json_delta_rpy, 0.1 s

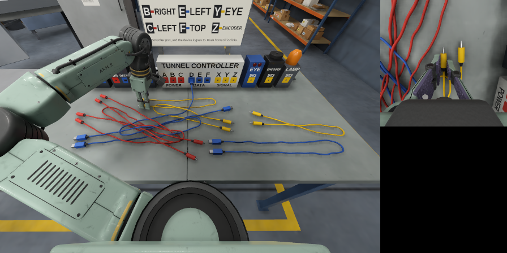R 680 193 22, 1 14 -99, 100 -9 0, 13. Base. Head 0 52. Camera 231 0 428, 62 0 -78, 0 -100 0

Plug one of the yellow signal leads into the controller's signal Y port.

{"arm": {"position": {"x": 0.0, "y": 0.0, "z": 7.5}, "grip": 0.00}}
